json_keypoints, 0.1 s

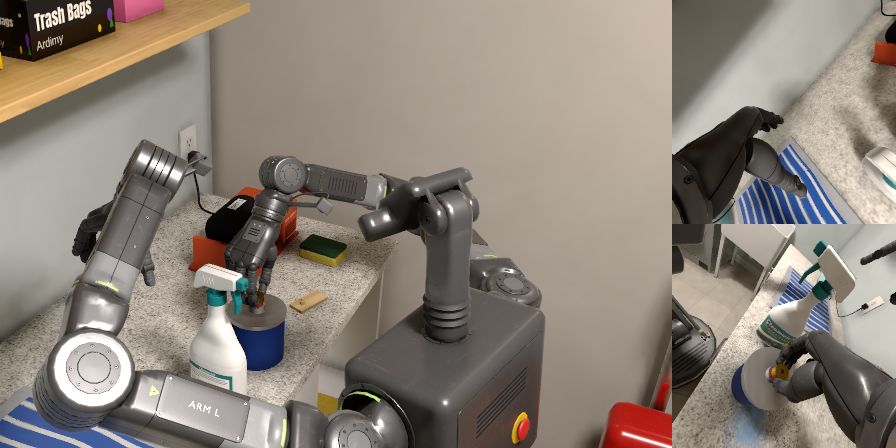R 452 -57 1015, 0 -1 -100, -16 99 -1, 19, tips 14 31 124, 24 65 125, 6 65 126, -10 40 64, -21 40 58. L 496 191 1170, 0 0 -100, -100 0 0, 96, tips 15 12 123, 21 -106 124, 4 -106 125, -13 -107 122, -28 -104 102. Base. Camera -387 833 1831, 53 -70 -48, -78 -62 5
{"right": {"points": [452.1, -56.1, 1135.2, 454.7, -76.6, 1015.4, 448.3, -37.8, 1015.1], "thumb": [14.4, 30.7, 124.2], "index": [23.8, 65.4, 125.4], "middle": [6.2, 64.7, 125.5], "ring": [-10.0, 39.9, 64.0], "little": [-21.1, 39.5, 58.0]}, "left": {"points": [496.7, 191.1, 1289.7, 438.4, 191.0, 1169.8, 554.4, 191.0, 1169.5], "thumb": [15.1, 12.0, 123.1], "index": [21.1, -105.7, 124.2], "middle": [4.0, -106.2, 125.3], "ring": [-12.5, -106.9, 121.5], "little": [-28.1, -104.4, 102.2]}, "base": [0.0, 0.0, 0.000]}

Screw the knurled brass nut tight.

{"right": {"points": [450.9, -57.5, 1135.3, 447.5, -69.1, 1015.3, 454.9, -46.5, 1015.3], "thumb": [17.0, 49.8, 117.8], "index": [21.8, 54.4, 122.4], "middle": [5.2, 52.7, 121.5], "ring": [-10.0, 39.9, 61.0], "little": [-20.5, 39.5, 56.1]}, "left": {"points": [496.3, 191.0, 1289.8, 438.1, 190.8, 1169.9, 554.1, 190.9, 1169.7]}, "base": [0.0, 0.0, -0.001]}
